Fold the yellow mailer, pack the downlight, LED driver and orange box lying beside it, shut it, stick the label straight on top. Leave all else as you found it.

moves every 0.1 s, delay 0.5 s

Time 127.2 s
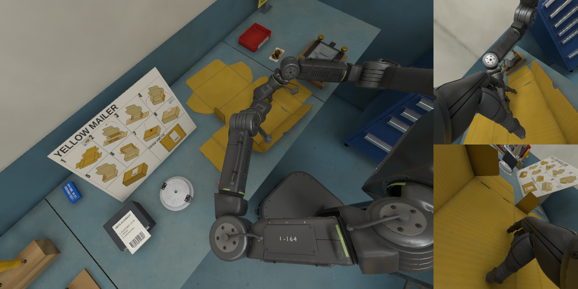C568 R546699376499600500408499460060t513489602i513587604m505537563r492534555l482532550e639650373 L540666343514597522447526420060t513510603i513411604m505463562r492466556l483467550e509632243

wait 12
Ri502488503
hold
hold
hold
L481507492495495502500t500498501i500501501
L462514483490490505500t500492501i500506502
L446520476487486507500t500490498i500511497
L441522473486486507500t500488492i500514491
L441521472489490506500t500489488i500511488e496487483
L441521471492497504500t500490488i500508489
L444519471498505502500t500496498i500503499r500500499
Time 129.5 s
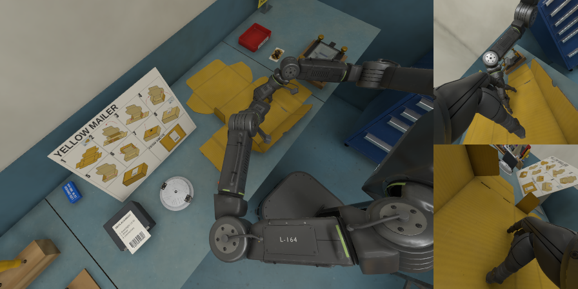C568 R546699376499600500408499460060t513489602i513587604m505537563r492534555l482532550e639650373 L537667341513597519448523418059t513509604i513412604m505463562r492466556l483467550e509632243

L447518471503513499500t501486498i502514497m500500498r500500498l500500499
L451517472507518497500t500498498i500502498m500501500r500500499l500500501
L455519474508520496500t500491497i501508497m500500499r500500499l500500499
L464528479507516496500t499505498i499494499m500500501r500500501l500500501
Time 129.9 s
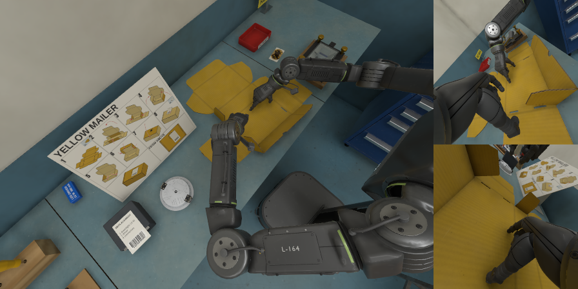C568 R546699376499600500408499460060t513489602i513587604m505537563r492534555l482532550e639650374 L517675332504600506460507409035t513494596i513428595m505463562r492466556l483467550e508628236

L475537484505511497500
L486531490
L494519495
L499506499500501501500
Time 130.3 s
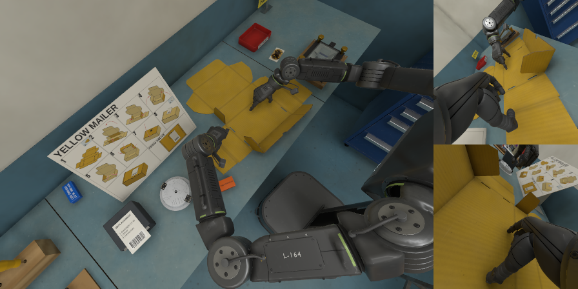C568 R546699376499600500408499460060t513489602i513587604m505537563r492534555l482532550e639650374 L500681322507599509447511416022t513485592i513437592m505463562r492466555l482467550e508628232

hold
hold
Ri503489503
hold
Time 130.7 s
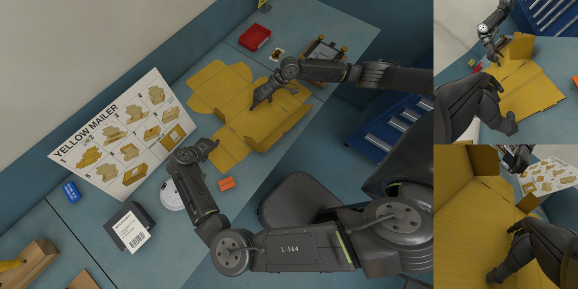C568 R546699376499600500408499460060t513489602i513587604m505537563r492534555l482532550e639650374 L491691317512598513438518424028t512489591i513433591m505463562r492466556l482467550e510633236

hold
hold
hold
hold
hold
